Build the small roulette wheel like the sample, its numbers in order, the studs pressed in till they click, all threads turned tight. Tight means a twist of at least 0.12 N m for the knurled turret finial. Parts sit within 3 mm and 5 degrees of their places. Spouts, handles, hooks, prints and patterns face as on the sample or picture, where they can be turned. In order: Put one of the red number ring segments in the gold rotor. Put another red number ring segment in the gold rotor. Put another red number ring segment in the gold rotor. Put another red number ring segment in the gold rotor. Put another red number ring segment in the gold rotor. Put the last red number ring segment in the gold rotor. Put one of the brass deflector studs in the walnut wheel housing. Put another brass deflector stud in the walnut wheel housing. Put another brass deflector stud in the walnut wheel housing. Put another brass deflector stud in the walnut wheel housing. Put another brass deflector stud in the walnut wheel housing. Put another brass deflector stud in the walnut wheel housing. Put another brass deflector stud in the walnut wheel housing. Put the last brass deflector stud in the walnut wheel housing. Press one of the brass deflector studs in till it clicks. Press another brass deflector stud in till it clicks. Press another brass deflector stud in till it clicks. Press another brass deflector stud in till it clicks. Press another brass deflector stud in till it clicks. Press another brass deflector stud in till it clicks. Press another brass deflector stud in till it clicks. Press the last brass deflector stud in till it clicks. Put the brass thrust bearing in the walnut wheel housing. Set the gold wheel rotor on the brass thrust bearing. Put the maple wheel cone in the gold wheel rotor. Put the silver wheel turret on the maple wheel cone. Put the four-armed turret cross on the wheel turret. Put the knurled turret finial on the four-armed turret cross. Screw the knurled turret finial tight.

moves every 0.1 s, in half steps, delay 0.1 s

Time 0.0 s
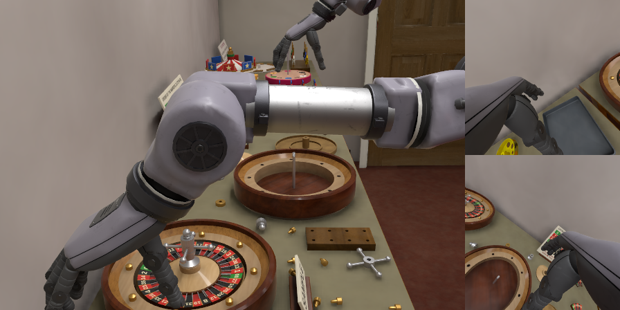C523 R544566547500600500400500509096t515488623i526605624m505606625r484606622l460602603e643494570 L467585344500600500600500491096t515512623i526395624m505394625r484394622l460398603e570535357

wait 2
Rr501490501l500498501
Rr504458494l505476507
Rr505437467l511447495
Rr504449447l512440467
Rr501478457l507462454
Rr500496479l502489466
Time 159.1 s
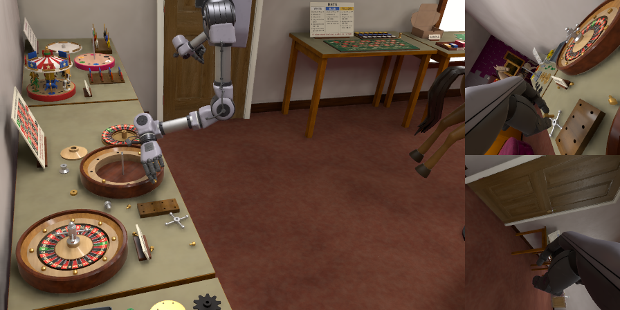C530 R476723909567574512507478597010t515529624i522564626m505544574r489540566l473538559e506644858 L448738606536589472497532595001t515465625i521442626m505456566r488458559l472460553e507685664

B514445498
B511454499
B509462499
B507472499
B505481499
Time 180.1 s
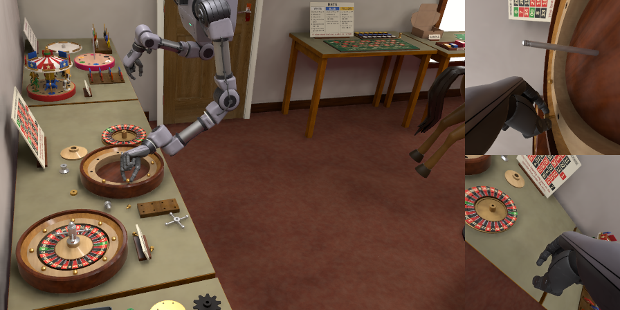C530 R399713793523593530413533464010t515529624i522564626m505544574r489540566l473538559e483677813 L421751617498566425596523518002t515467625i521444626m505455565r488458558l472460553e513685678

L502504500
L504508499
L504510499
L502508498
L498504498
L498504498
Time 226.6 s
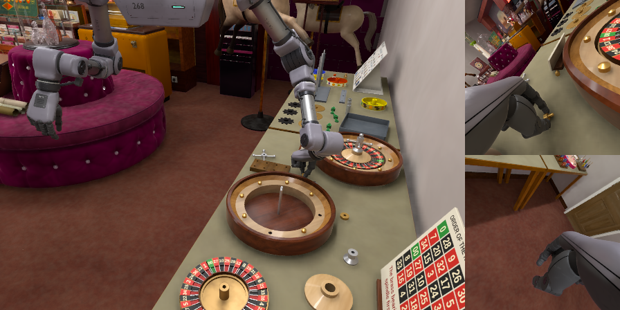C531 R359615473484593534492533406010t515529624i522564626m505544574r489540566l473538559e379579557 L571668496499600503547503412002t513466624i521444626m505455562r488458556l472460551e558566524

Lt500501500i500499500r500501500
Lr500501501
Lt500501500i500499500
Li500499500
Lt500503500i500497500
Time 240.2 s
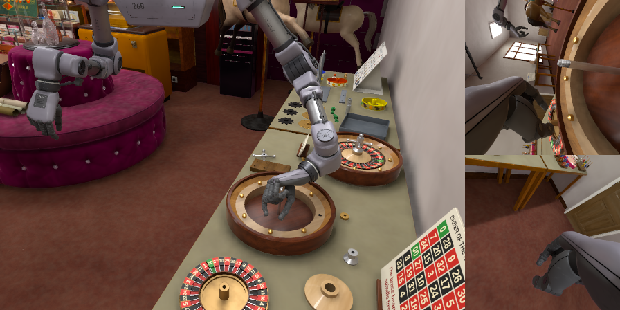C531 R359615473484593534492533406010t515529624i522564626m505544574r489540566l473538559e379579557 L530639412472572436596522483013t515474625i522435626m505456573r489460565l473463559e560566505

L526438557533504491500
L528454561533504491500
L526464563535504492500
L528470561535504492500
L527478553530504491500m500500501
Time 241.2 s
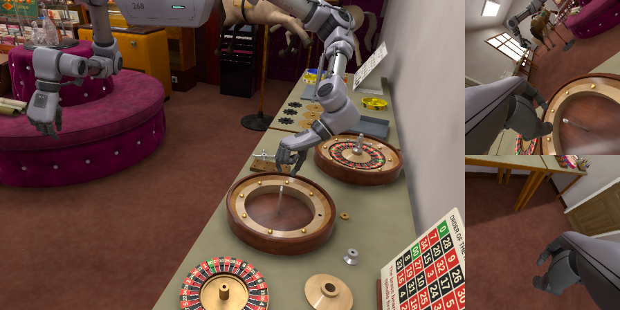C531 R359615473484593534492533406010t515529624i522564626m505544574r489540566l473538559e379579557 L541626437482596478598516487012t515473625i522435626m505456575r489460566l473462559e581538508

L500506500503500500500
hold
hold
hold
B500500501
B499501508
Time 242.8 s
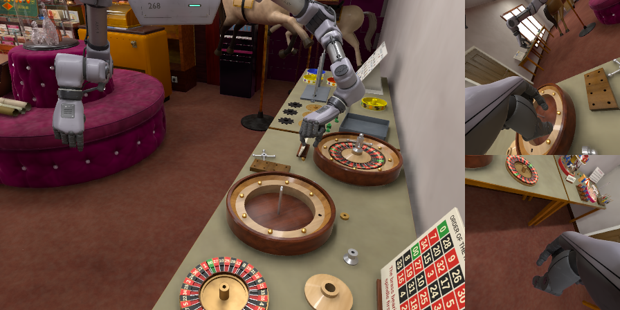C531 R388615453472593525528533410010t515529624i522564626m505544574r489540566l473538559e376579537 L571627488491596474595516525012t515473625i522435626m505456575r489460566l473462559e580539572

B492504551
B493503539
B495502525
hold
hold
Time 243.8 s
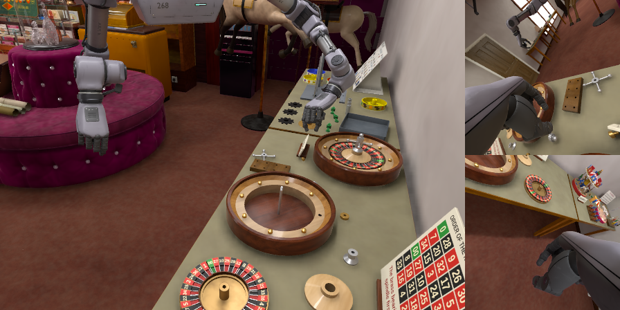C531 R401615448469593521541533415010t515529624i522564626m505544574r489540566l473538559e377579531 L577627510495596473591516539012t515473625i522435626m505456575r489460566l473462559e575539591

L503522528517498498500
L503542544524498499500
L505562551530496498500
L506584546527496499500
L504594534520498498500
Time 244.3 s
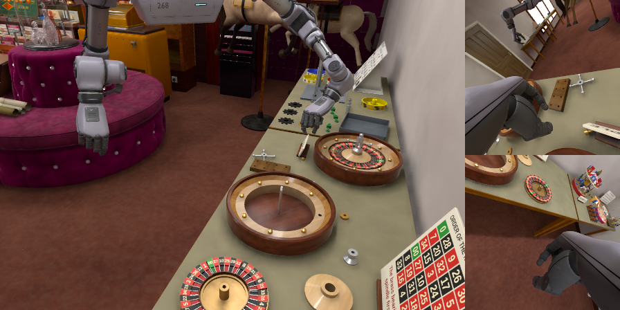C531 R401615448469593521541533415010t515529624i522564626m505544574r489540566l473538559e377579531 L578638521496600492590507544012t515473625i522435626m505456575r489460566l473462559e567551590

L500590516511500499500
L499580504
L498560499
L500542500501500498500
L500526500
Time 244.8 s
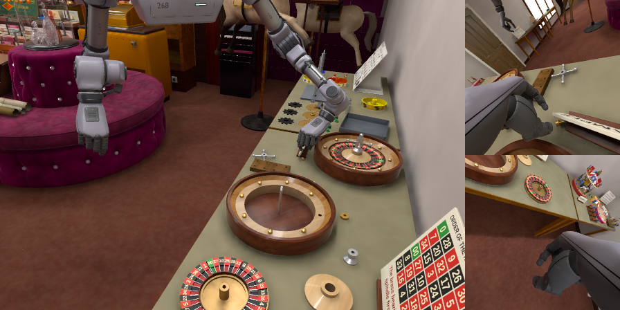C531 R401615448469593521541533415010t515529624i522564626m505544574r489540566l473538559e377579531 L578658524496600498590504544012t515473625i522435626m505456575r489460566l473462559e556568580

L500516500
L500508500
hold
hold
hold
hold
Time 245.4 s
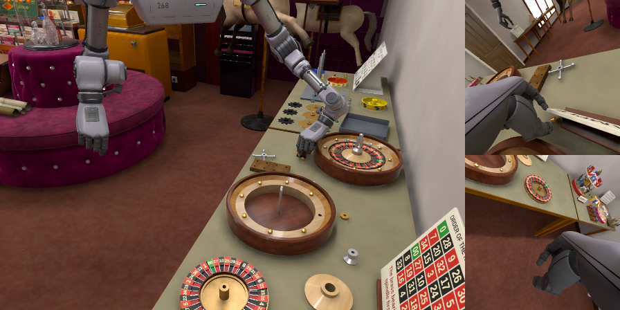C531 R401615448469593521541533415010t515529624i522564626m505544574r489540566l473538559e377579531 L578661524497600499590503544012t515473625i522435626m505456575r489460566l473462559e555569578

L500514500
L500528503500498500500
L499530502
L500524500
L500518500
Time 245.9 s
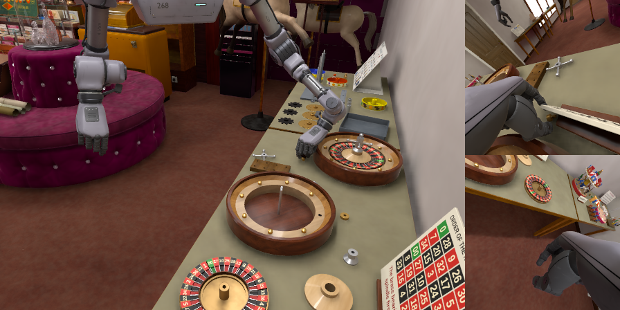C531 R401615448469593521541533415010t515529624i522564626m505544574r489540566l473538559e377579531 L578666524497600499589504545011t515472625i522435626m505456575r489460566l473462559e553572574

L501514498
Lt500500499
hold
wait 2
Lt499500500i500503500
Lt499497501i499506500
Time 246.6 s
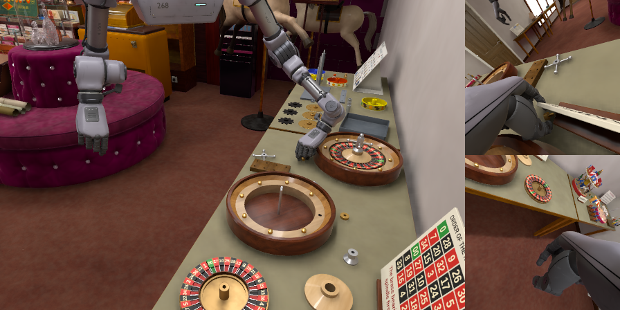C531 R401615448469593521541533415010t515529624i522564626m505544574r489540566l473538559e377579531 L578668524497600499589503545010t516471624i522435626m505456575r489460566l473462559e553573573

hold
Lt500496500i500506499
L500502500t500495500i500506500
Lt500494500i500505500
Lt500498499i500501499
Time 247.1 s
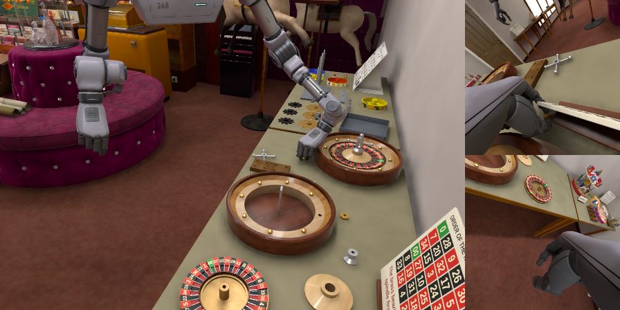C531 R401615448469593521541533415010t515529624i522564626m505544574r489540566l473538559e377579531 L578668524497600499589503545003t515467625i521442627m505456575r489460566l473462559e553573573

Lt500495498i499506497m500500498r500500499l500500499
Lt500492497i499509496m500500497r500500497l500500497
Lt501491497m500500497
Lm500500497r500500497
Lm500500497r500500497l500500498
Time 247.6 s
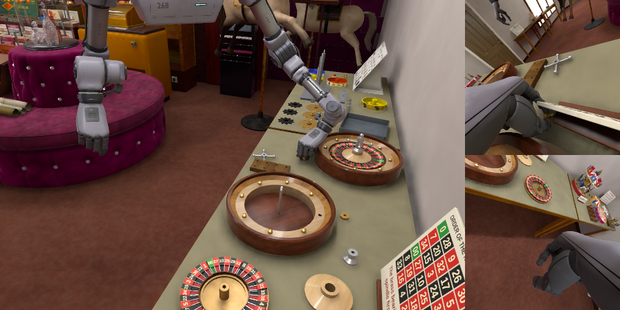C531 R401615448469593521541533415010t515529624i522564626m505544574r489540566l473538559e377579531 L578668524497600499589503545002t514467624i521444625m505456571r489460563l473462556e553573572

Lm500500497l500500498
L498498499m500500497r500500497l500500498
L500484500m500500497l500499498
L502464501m500500497r500499497l500499498
L502436501
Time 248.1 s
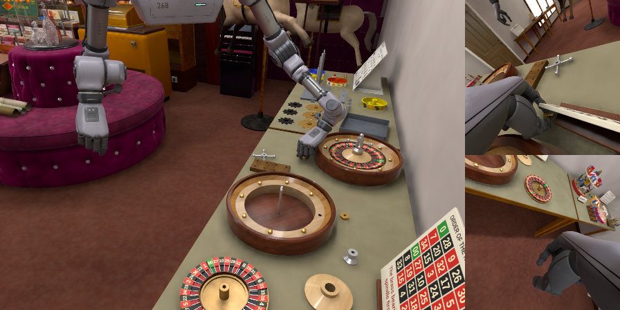C531 R401615448469593521541533415010t515529624i522564626m505544574r489540566l473538559e377579531 L578665524497600499589503545002t514467624i521444625m505456566r488459559l473462553e554571576

L499420502t502492498m500500497r500499498l500499498
L481428513
L460450527m500499498r500499498
L439494543
L435536548
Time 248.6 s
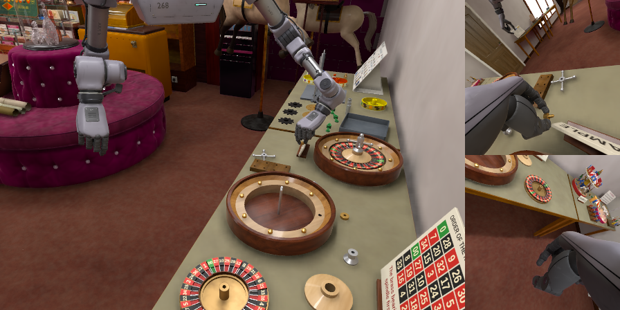C531 R402615448469593521541533415010t515529624i522564626m505544574r489540566l473538559e376579531 L571651530497600499589503545002t514467624i521444625m505455563r488458556l472461551e558558593

L447562537
L467570522
L485560509500502500500
L496542502
L502528501
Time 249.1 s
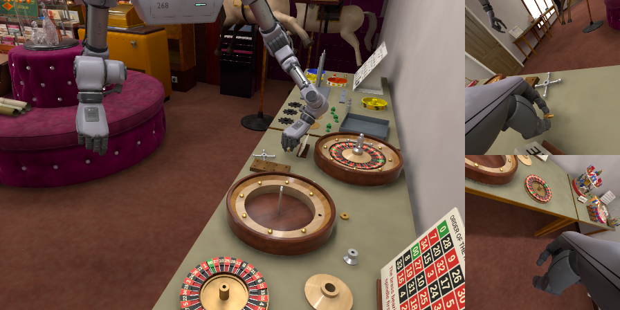C531 R401615448469593521541533415010t515529624i522564626m505544574r489540566l473538559e377579531 L563666535497600498590504544002t514467624i521444625m505455563r488458556l472461551e548567591

L500518500
L500508500t503491498r500499500l500499499
hold
hold
Lt502496499i500504499
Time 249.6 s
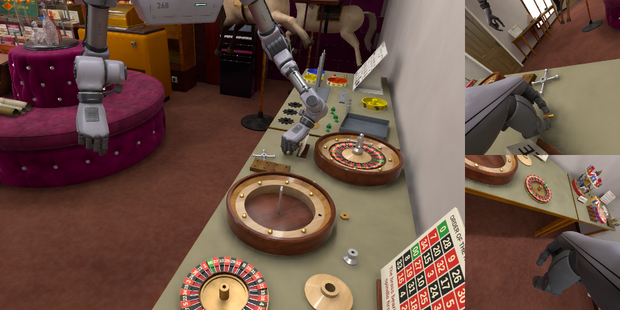C531 R401615448469593521541533415010t515529624i522564626m505544574r489540566l473538559e377579531 L563668535497600499590503544002t514466624i521444625m505455563r488457556l472460550e547569589

Lt499500500i500501500r500501500l500501501
Lt500501500i500499500
Lt500501500
Lt500501500
Lt500502500i500499500
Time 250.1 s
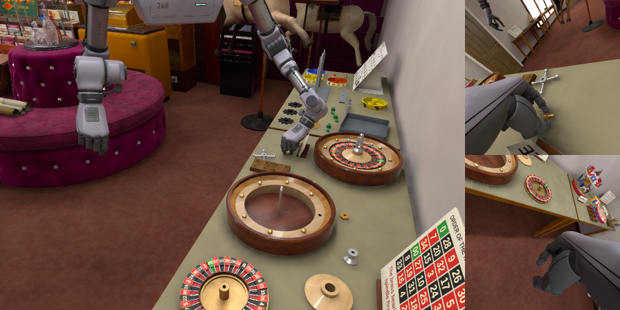C531 R401615448469593521541533415010t515529624i522564626m505544574r489540566l473538559e377579531 L563668535497600499590503544004t514468624i521442626m505455563r488458556l472461551e547569589

Lt500506500i500495500m500500501
Lt501507500i501492500m500501505r500501505l500501504
Lt501507500i500494500m500502507r500502507l500502505
Lt501505500m500501508r500502508l500502505
Lt501504500m500500506r500501505l500501504
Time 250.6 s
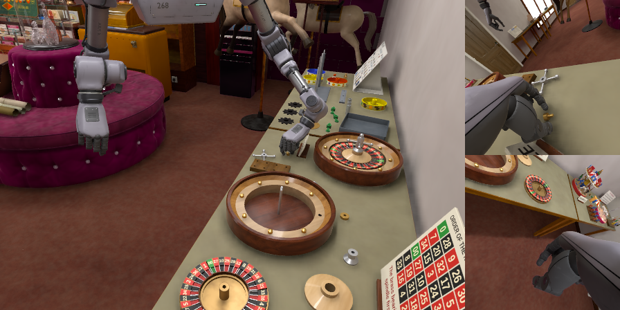C531 R401615448469593521541533415010t515529624i522564626m505544574r489540566l473538559e377579531 L563668535497600499590503544014t515475624i522435626m505457570r489460562l473462556e547569589

Lr500500503l500500503
Lt501501501m500500502r500500502
hold
Lt500499501m500500501
L500490500t499498500
L500470500t499497500
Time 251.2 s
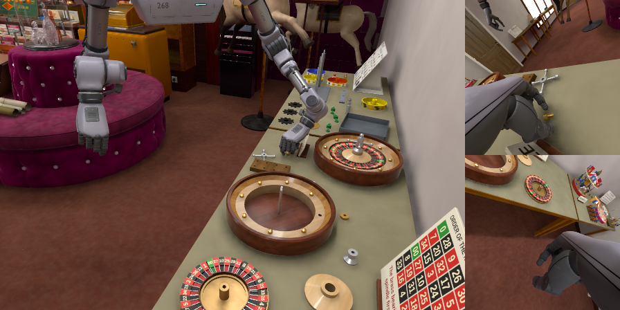C531 R401615448469593521541533415010t515529624i522564626m505544574r489540566l473538559e377579531 L563667535497600499590503544014t516475625i522435626m505457574r489460566l473462559e547569590

L503452500506500502500
L504442498516498503500
L507452495525498505500
L508474496532498508500
L511494496535498508500
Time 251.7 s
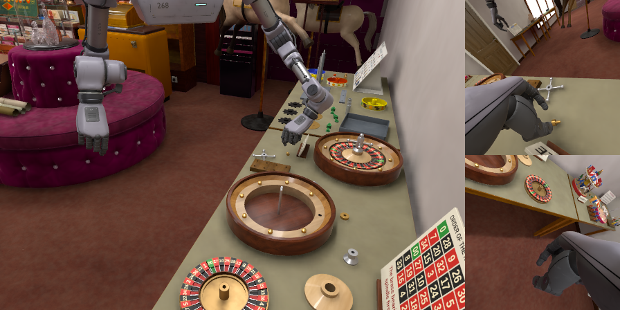C531 R401615448469593521541533415010t515529624i522564626m505544574r489540566l473538559e377579531 L564656535493599515589499546012t515473625i522435626m505457574r489460566l473462559e552565591

L508502496535500508500
L507506498533500506500
L508512496532498505500
L507516498527498504500
L504520498520500504500
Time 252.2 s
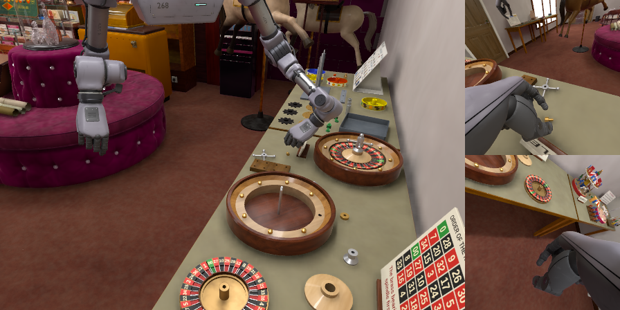C531 R401615448469593521541533415010t515529624i522564626m505544574r489540566l473538559e377579531 L566658536487590543589491545012t515473625i522435626m505457574r489460566l473462559e548574575

L501520498512502502500
L498518499
L500512500503500500500
hold
L500502500500500500500
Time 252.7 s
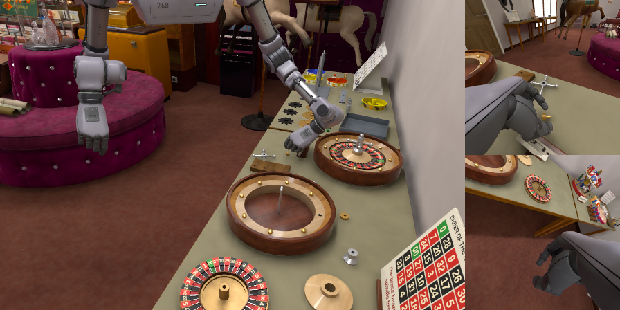C531 R401615448469593521541533415010t515529624i522564626m505544574r489540566l473538559e377579531 L566661536486587548589489545012t515473625i522435626m505457574r489460566l473462559e547577568

hold
hold
hold
L495506496500506500500
L488512493500512500500
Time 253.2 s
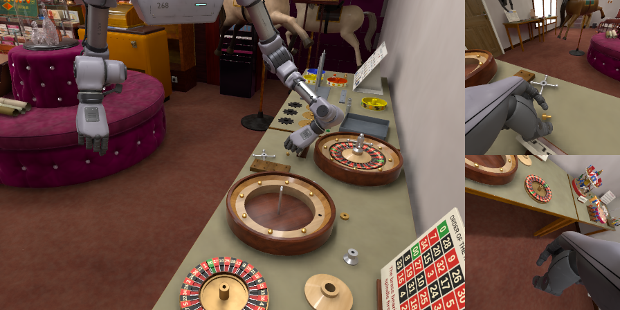C531 R401615448469593521541533415010t515529624i522564626m505544574r489540566l473538559e377579531 L566662536487587548590489543012t515473625i522435626m505457574r489460566l473462559e546578568

L482514491500514500500
L486514491498514499500
L493520497500510500500
L496524499
L497520497
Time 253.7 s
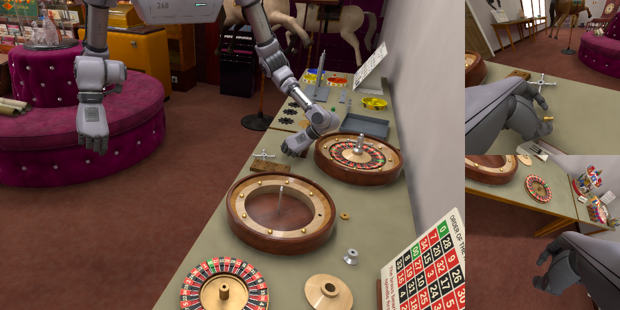C531 R401615448469593521541533415010t515529624i522564626m505544574r489540566l473538559e377579531 L563667534492587549593490534012t515473625i522435626m505457574r489460566l473462559e542581561

L500514500
hold
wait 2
Lt500498500i500501500
Lt500494500i499505500
hold
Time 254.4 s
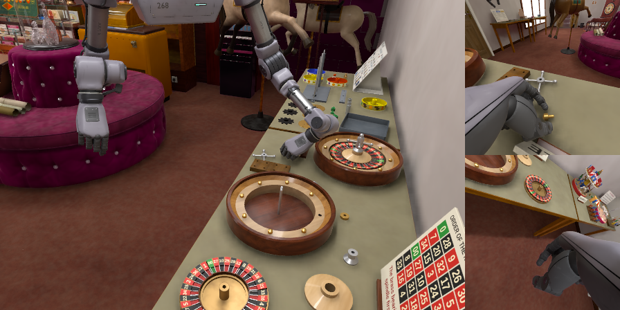C531 R401615448469593521541533415010t515529624i522564626m505544574r489540566l473538559e377579531 L563669534492587549593489534011t515472625i522435626m505457574r489460566l473462559e542581560

Lt500494500i499505500
Lt500495500i500505500
L498502499t500494500i500505500
L498502499t500498499i500502499
Lt500494498i499505498m500500499
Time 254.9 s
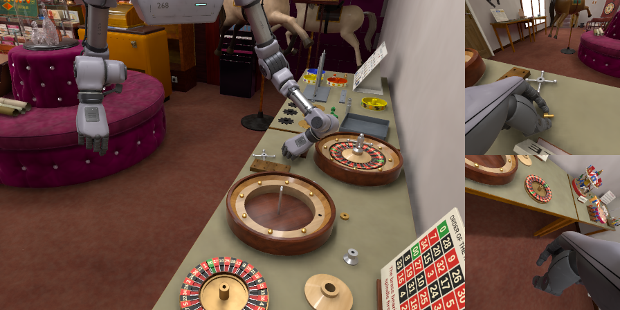C531 R401615448469593521541533415010t515529624i522564626m505544574r489540566l473538559e377579531 L563669534492587549593489534002t515466625i521441626m505457574r489460566l473462559e542581560

Lt500489496i499510496m500500497r500500497l500500498
Lt501485495i499512495
Lm500500497r500500497l500500497
Li499512496m500500497r500500497
Lm500500497l500500498
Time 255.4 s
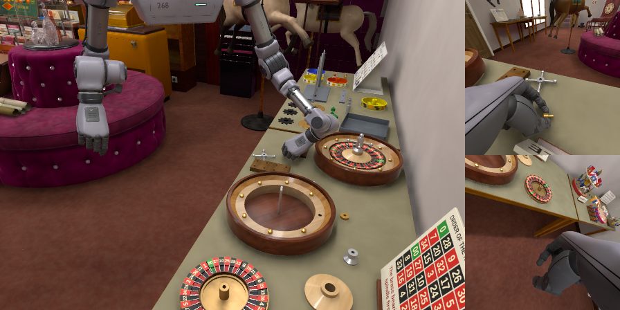C531 R401615448469593521541533415010t515529624i522564626m505544574r489540566l473538559e377579531 L563669534492587549593489534000t515465624i521443625m505456571r489460563l473462556e542581560

Lm500500497r500500497l500500498
hold
L498498499i499512495m500500497r500499497l500499498
L500480500
L501456498498500499500t502489497i499510496m500500497r500499498l500499498
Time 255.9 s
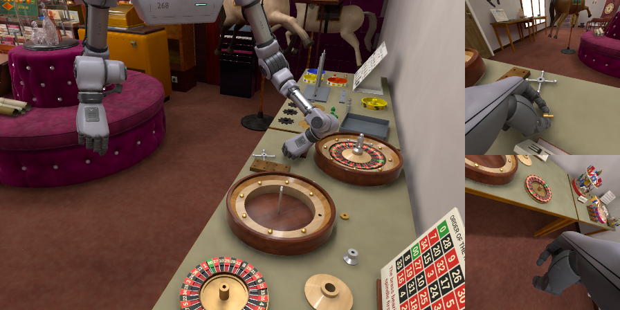C531 R401615448469593521541533415010t515529624i522564626m505544574r489540566l473538559e377579531 L563668534492587549593489534000t514464624i521443625m505456566r488459558l473462554e542581561

L502428494494498498500t503493498i499506498r500499498l500499498
L501412483488496496500t503492497i499507497m500499498r500499499
L503416458481492492500t503490497i499509497r500499499l500499499
L503432433472488490500t503489497i499511496r500499499
L502452414468486489500t503488496i499512495
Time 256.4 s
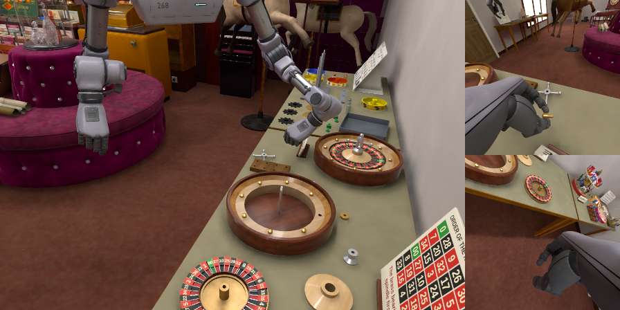C531 R401615448469593521541533415010t515529624i522564626m505544574r489540566l473538559e376579531 L564649527495592539591488539000t514464624i521442626m505455563r488458556l472460551e548574578

L503466407466486488500t503488496i499513495
L504476403466486488500
L504482400466486488500
L503486397464486487500
L503490397464486487500
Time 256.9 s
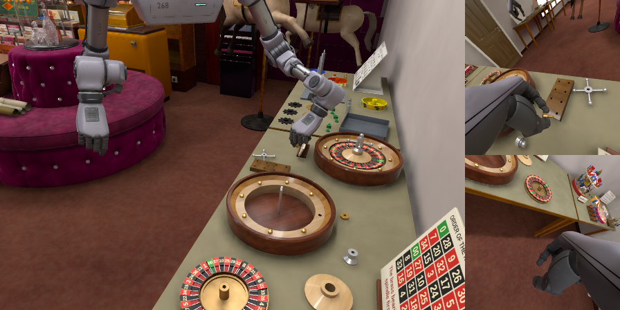C531 R401615448469593521541533415010t515529624i522564626m505544574r489540566l473538559e377579531 L565641501503600509584492553000t514464624i521442625m505455563r488457555l472460551e547575575

L505492399466486485500
L503494397466486485500
L503498397466486485500
L503502394466486485500
L503504397466486485500
